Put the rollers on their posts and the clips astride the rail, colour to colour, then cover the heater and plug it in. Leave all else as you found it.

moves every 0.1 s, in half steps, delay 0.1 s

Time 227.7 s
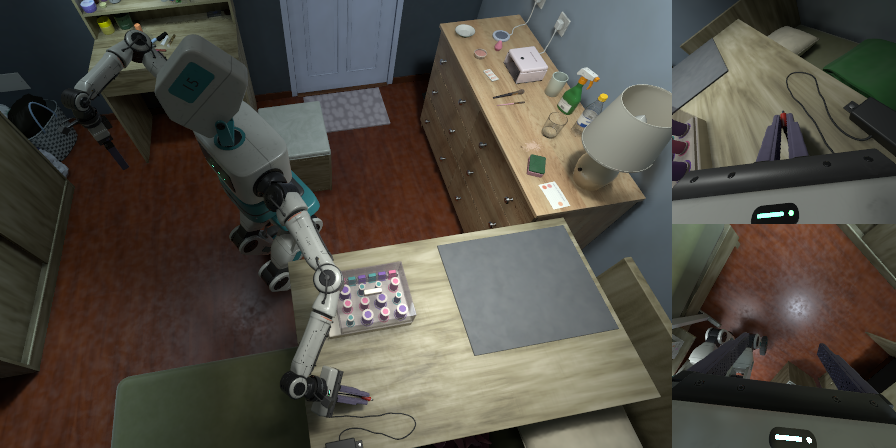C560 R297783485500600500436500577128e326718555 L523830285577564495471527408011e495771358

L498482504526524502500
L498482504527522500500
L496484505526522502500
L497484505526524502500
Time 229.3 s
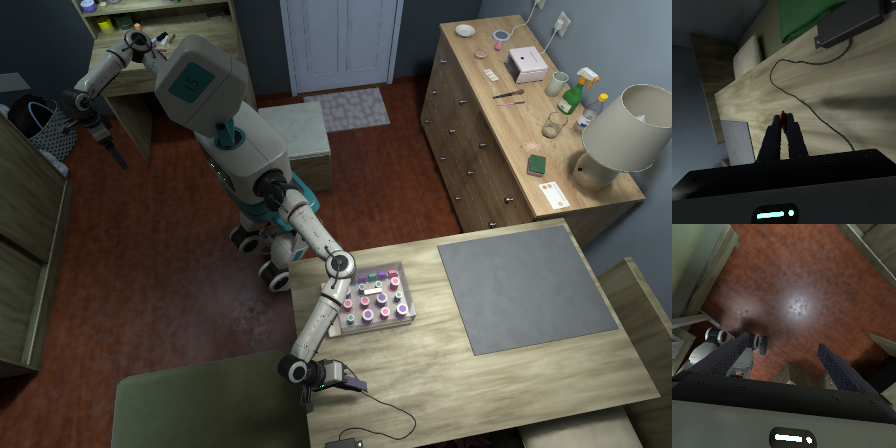C560 R297783485500600500436500577128e326718555 L520815292571570493430571494011e504760363

L493486514524524501500
L493486514524524501500
L493486514524524501500
L493488514524526501500
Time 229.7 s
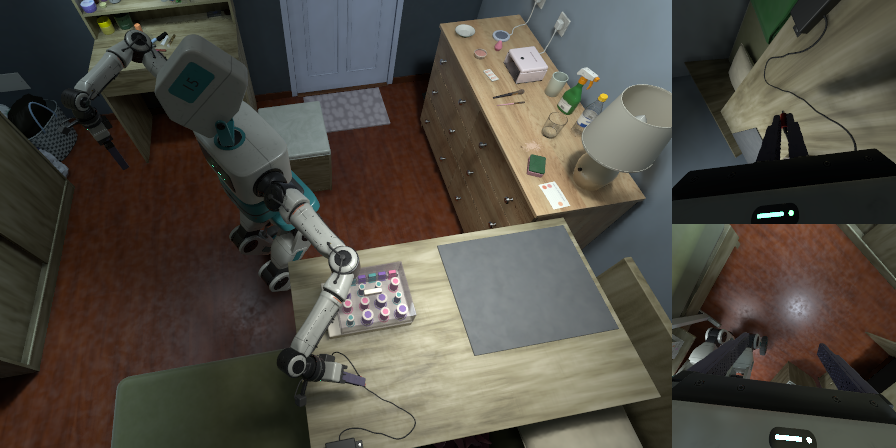C560 R297783485500600500436500577128e326718555 L518812295569572493431569521011e506757365

L492488516524526501500
L491488518524524501500e511494510
L491488518524524501500e509496509
L490488520524526501500e512492512
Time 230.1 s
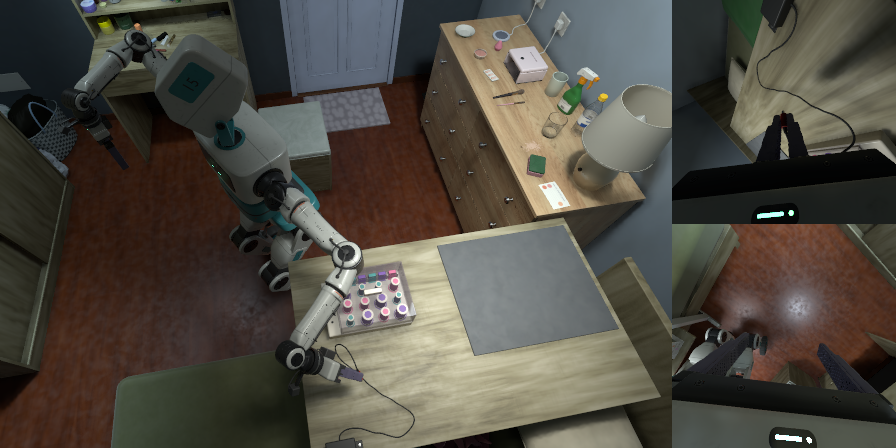C560 R297782485500600500436500577128e326718555 L516809298568573493437562547011e508755368

L491488522524526501500e512490512
L491490522524526501500e510486512
L489490523524526501500
L488490525524526501500
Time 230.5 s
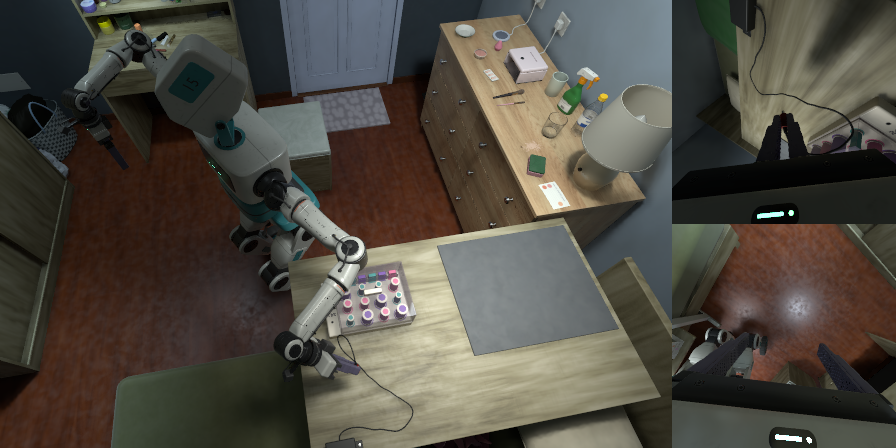C560 R297782485500600500436500576128e326718555 L514807303566575493450552569011e511752370

L488490525524526501500
L487492527524526501500
L485494531522528500500
L486492533522528500500e509474518
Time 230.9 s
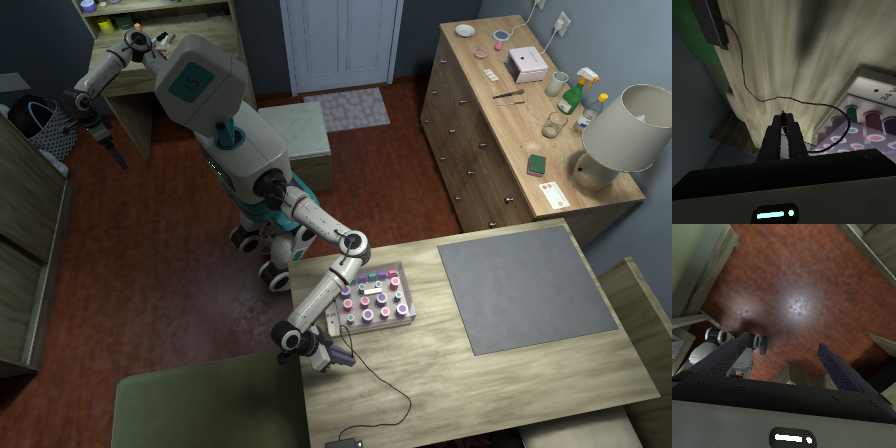C560 R297783485500600500436500577128e326718555 L511805309565576492467537587011e513749373

L484492537524526501500e506464519
L481494540524526501500e502454519
L479494543524528501500e500448522
L476494553522528500500e498446526
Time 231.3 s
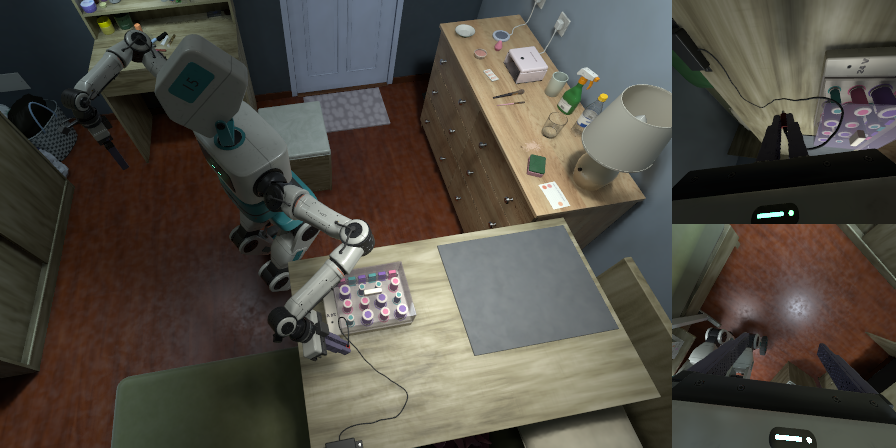C560 R297782485500600500436500577128e326718555 L507804318563577492487521597011e515741377

L472498562521526502500e495440529
L466504575521524502500e494444530
L461512584519520502500e502468528
L464534578513514502500
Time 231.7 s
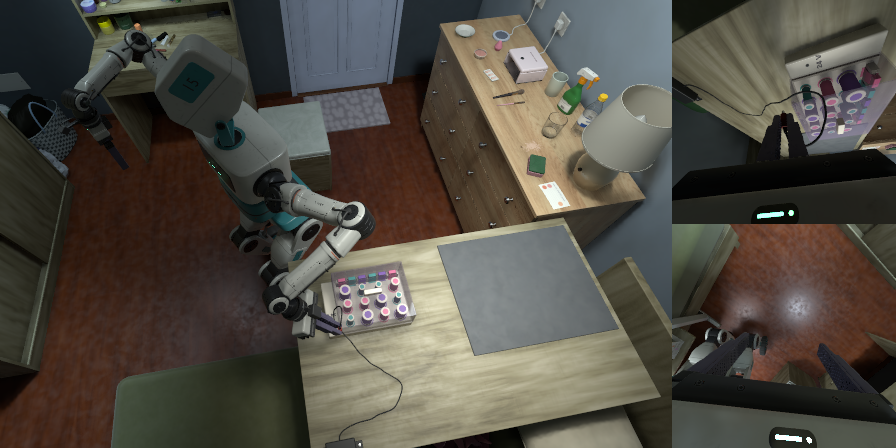C560 R297783485500600500436500577128e326718555 L500804333562578491507505600011e514728384

L472558562509508500500
L483576539
L491580518
L496566507
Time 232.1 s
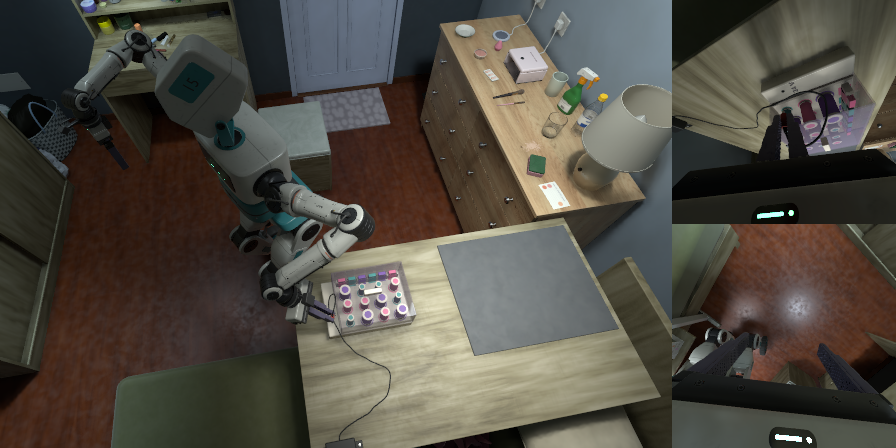C560 R297783485500600500436500577128e326718555 L495817345561579492513500599011e513729383

L499546502499502502500
L500522500
hold
L500500500
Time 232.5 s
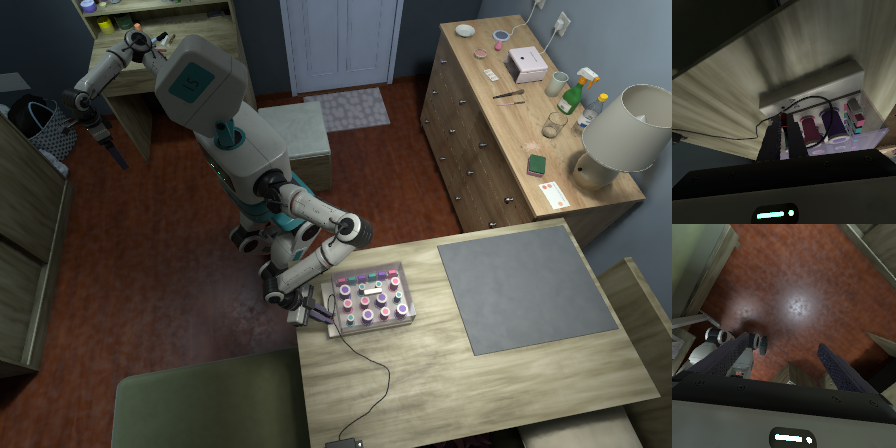C560 R297783485500600500436500576128e326718555 L495826345561579492514500599011e512733378

hold
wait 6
L500504500
L500508500
L500510500
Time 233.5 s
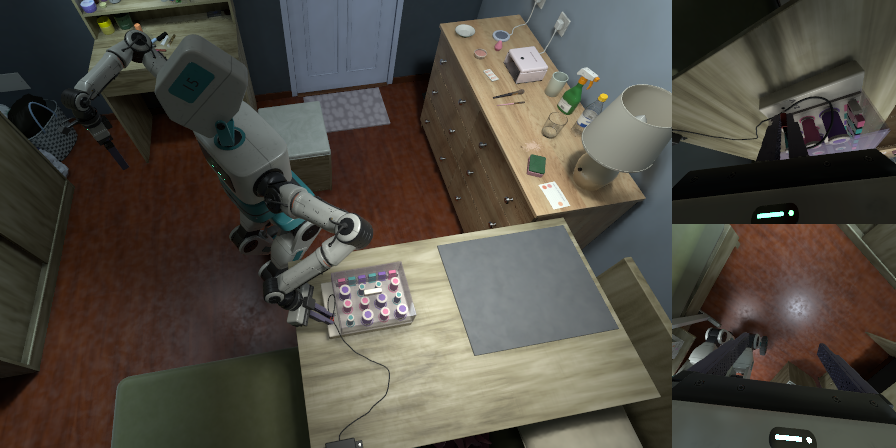C560 R297783485500600500436500577128e326718555 L495826345561579492514500599011e512733378

L500510500
L500510500
L500510500
L500510500
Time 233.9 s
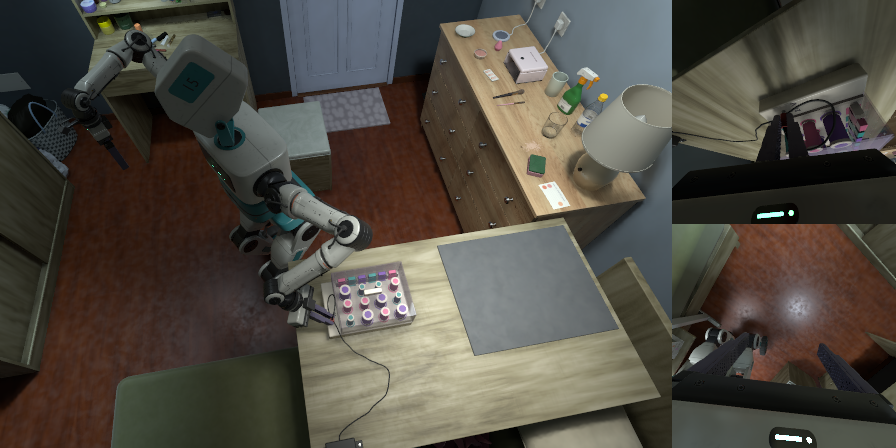C560 R297783485500600500436500577128e326718555 L495828345561579491514500599011e512734377

L500510500
L500508500
hold
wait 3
L500512500
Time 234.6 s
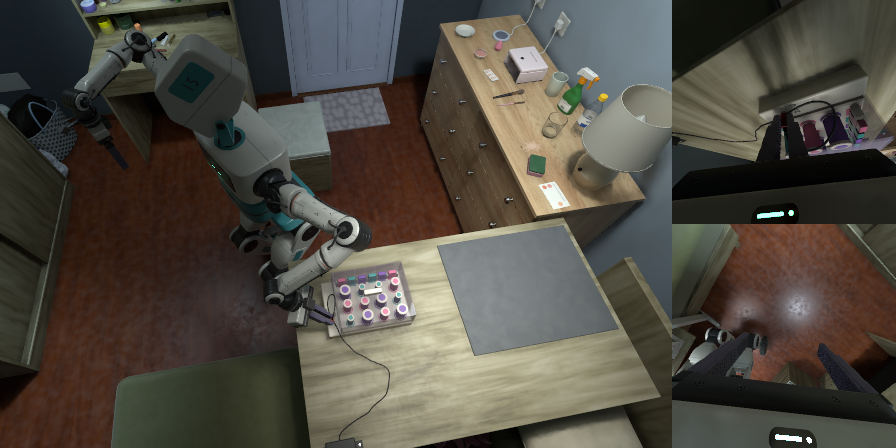C560 R297783485500600500436500577128e326718555 L495829345561579491514500599011e511735377

L500518500
L500522500
L500524500
L500526500
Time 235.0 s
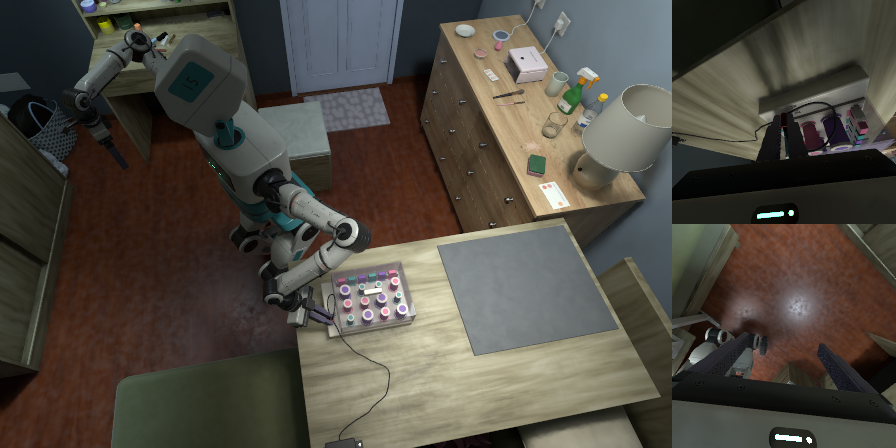C560 R297783486500600500436500577128e326718555 L495829345562578491513501599011e511736376

L500528500
hold
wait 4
L500528500
L500530500
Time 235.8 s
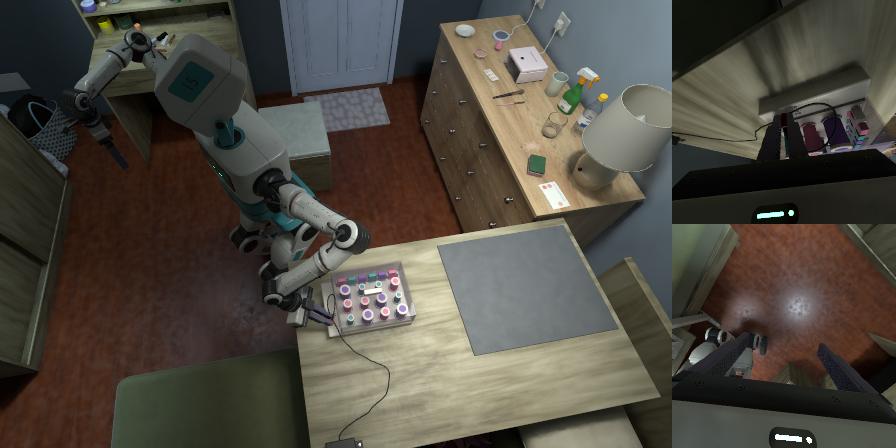C560 R297783486500600500436500577128e326718555 L495830345563577491513501599011e511737375

L500532500
hold
L503528499
hold
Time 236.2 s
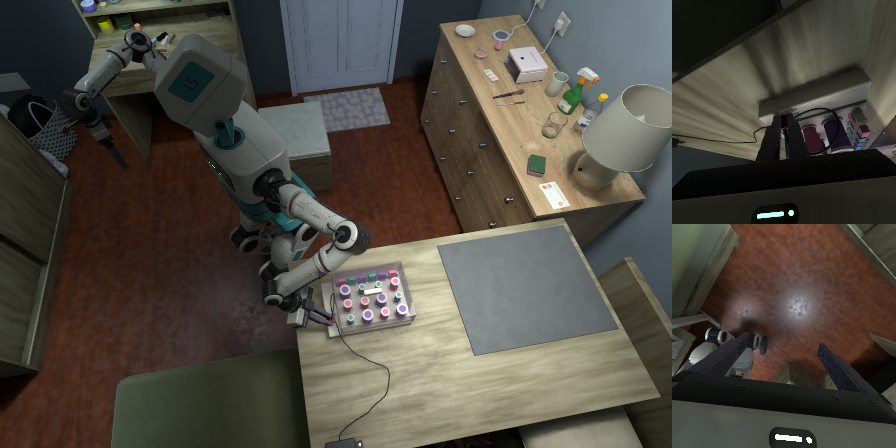C560 R297783486500600500436500577128e326718555 L495831346563577491513500599012e511737375

L501526498
hold
hold
hold
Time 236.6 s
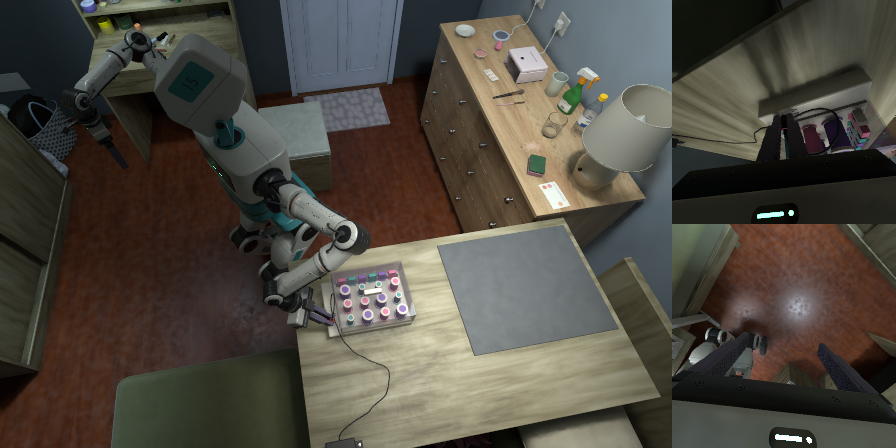C560 R297783486500600500436500577128e326718555 L495831345563577491513501599011e511737375

hold
L500514500
L500506500
L498500499
L498496499
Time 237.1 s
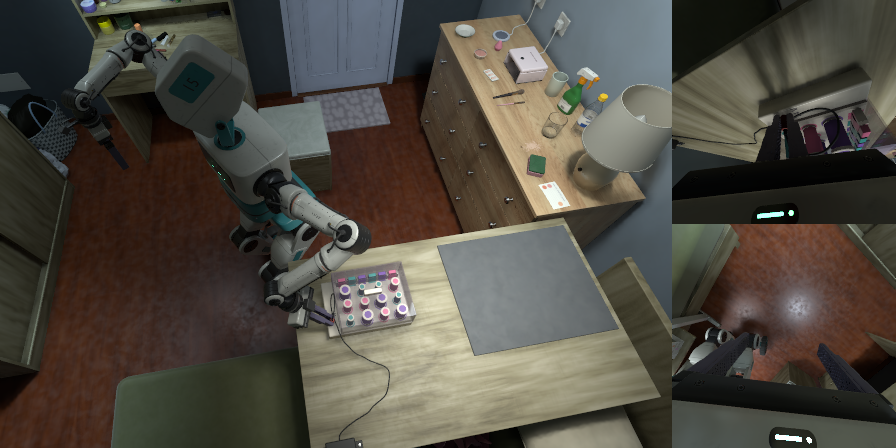C560 R297783485500600500436500577128e326718555 L495831345561578492513500599011e511736375

hold
L498494499
hold
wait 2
L498498499
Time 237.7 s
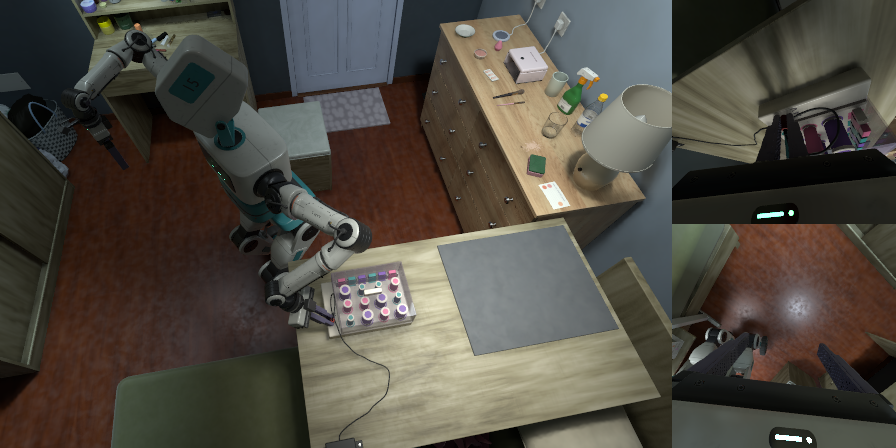C560 R297782485500600500436500577128e326718554 L495831345560579492514500599011e511735376

L498500499500500500517
hold
hold
hold
hold
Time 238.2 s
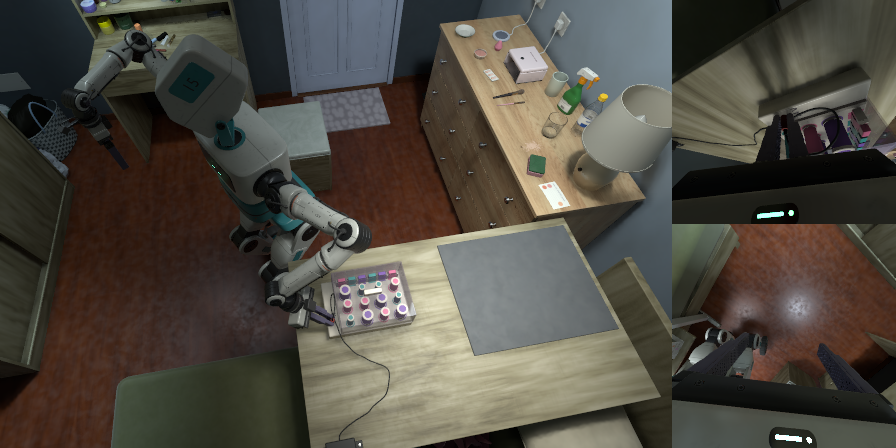C560 R297782485500600500436500577128e326718555 L495831345560579492514500599021e511735376

hold
L499498502
L490486502
L477470502
L462450506e504514497
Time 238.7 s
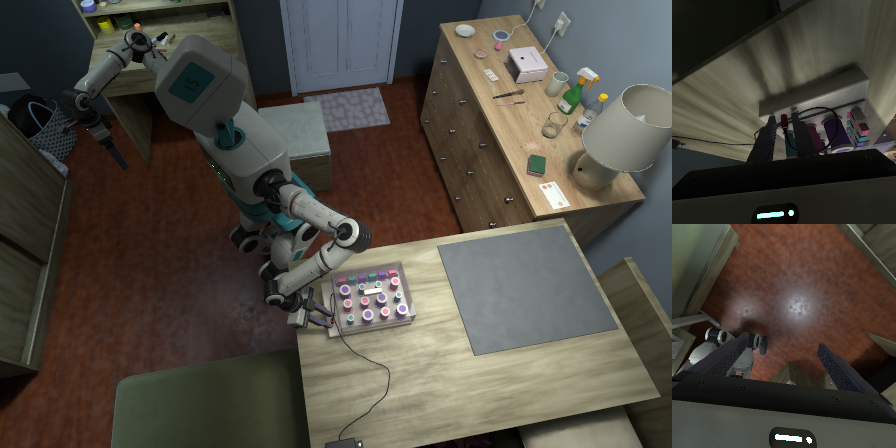C560 R297782485500600500436500577128e326718555 L494830345560579492514500599028e511735376

L454434507e501516494
L460424505e491490496
L471418504e482458505
L483422503e480438517
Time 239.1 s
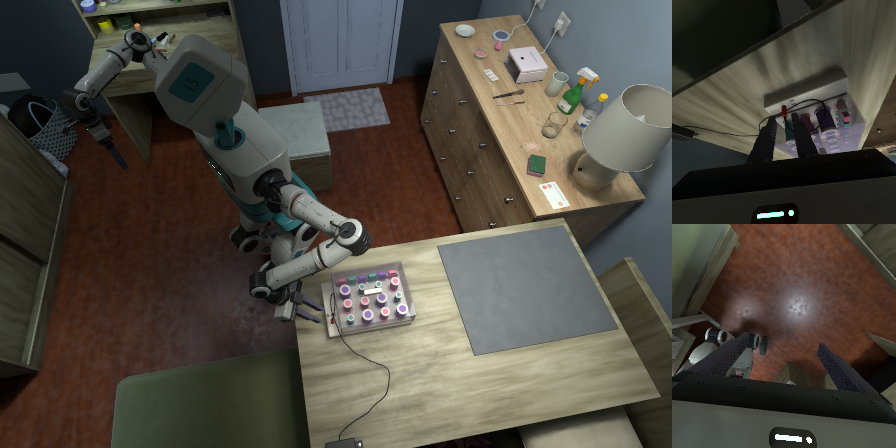C560 R297782485500600500436500576128e326718555 L485816347560579492514500599028e511736376

L493430501e483436525
L498450499e487450522
L500470500e490470515
L500488500e494486508
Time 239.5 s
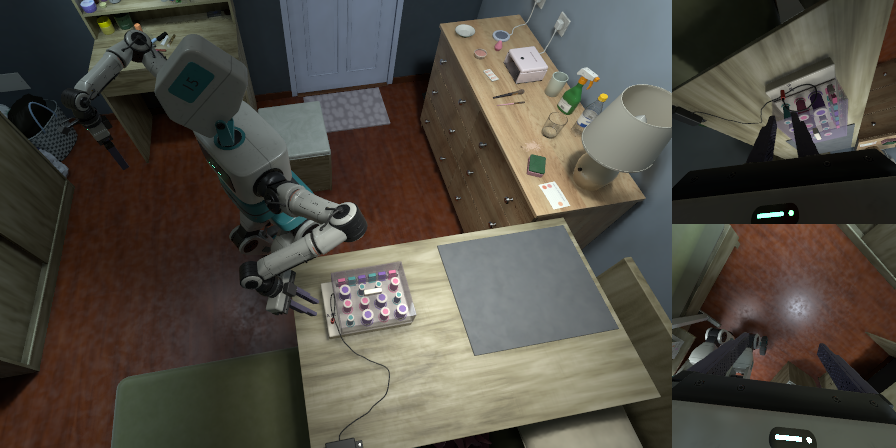C560 R297782485500600500436500576128e326718554 L483801347560579492514500599028e508723380

hold
hold
hold
hold
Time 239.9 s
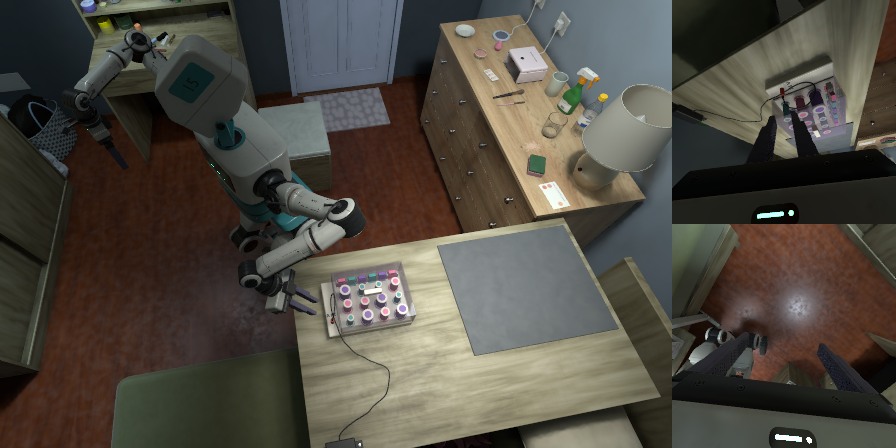C560 R297783485500600500436500577128e326718555 L483799347560579492514500599028e507721382

hold
hold
hold
hold
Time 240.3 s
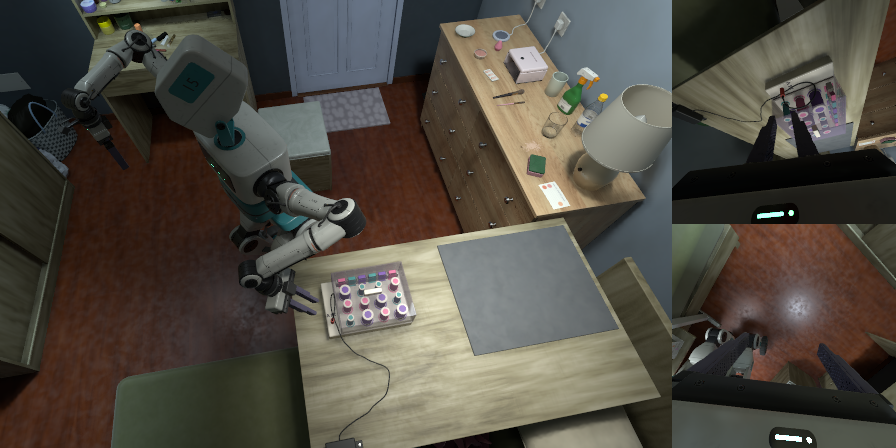C560 R297782485500600500436500577128e326718555 L483799347560579492514500599028e507721381

hold
hold
hold
hold
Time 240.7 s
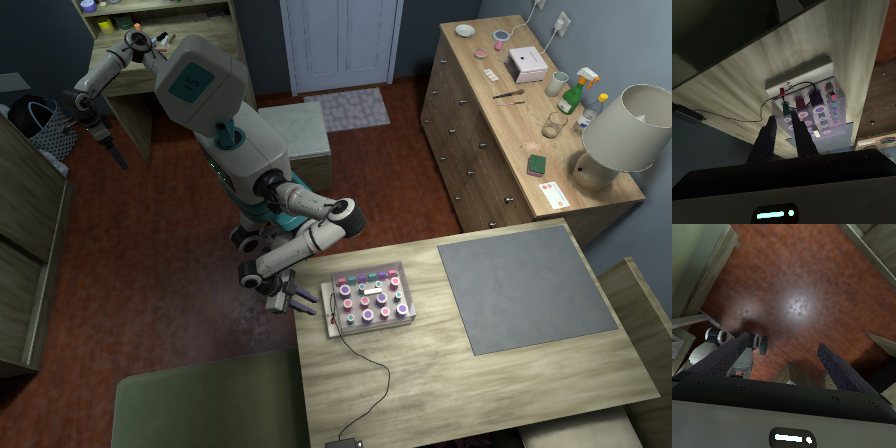C560 R297783485500600500436500577128e326718555 L483799347560579492514500599028e507721381

done
